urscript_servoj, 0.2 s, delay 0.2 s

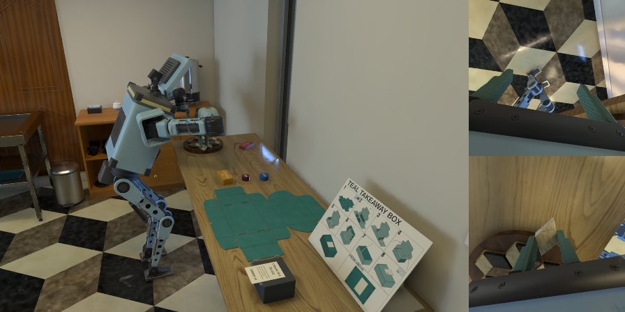R joints 125 44 -95 133 -84 86 -23, 353 -154 74, -1 0 -100, -93 -38 1, 35. L joints 107 84 -73 135 95 -96 -81, 342 362 86, -1 0 -100, 74 -67 -1, 110. Torso joints 409. Base. Camera -245 -2091 880, 35 85 -40, 92 -38 0
servoj([2.1895, 0.7601, -1.6641, 2.3273, -1.4655, 1.5077, -0.3994]) # right
rq_move(175) # right
servoj([1.8715, 1.4633, -1.2783, 2.3526, 1.6558, -1.6821, -1.4195]) # left
rq_move(0) # left
set_torso([0.409])
set_base([0.000, 0.000, 0.0000])

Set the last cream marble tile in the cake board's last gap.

servoj([2.1610, 0.4243, -1.6379, 2.1550, -1.4740, 1.4933, -0.2556]) # right
rq_move(197) # right
servoj([1.8668, 1.4642, -1.2825, 2.3522, 1.6512, -1.6763, -1.4210]) # left
set_torso([0.411])
